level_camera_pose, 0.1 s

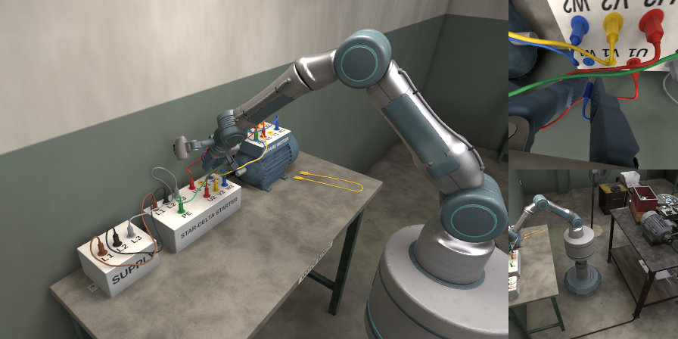R -131 582 983, -35 79 50, -85 -5 -52, 11. Base. Camera 731, 2 52 86, 100 -4 0
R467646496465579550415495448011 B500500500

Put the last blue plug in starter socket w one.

R469649497465579550415495448000
